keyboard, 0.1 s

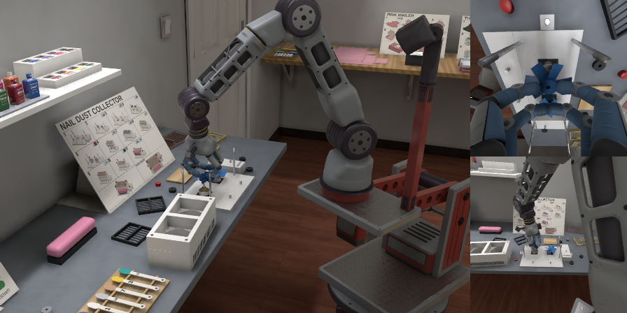R -92 675 1402, 10 97 22, -94 2 33, 21, tips 18 -19 131, 18 19 131, -18 6 130, -18 -6 130. Base. Camera 1530, 0 40 92, 100 0 0

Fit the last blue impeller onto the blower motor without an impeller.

> f2 x15
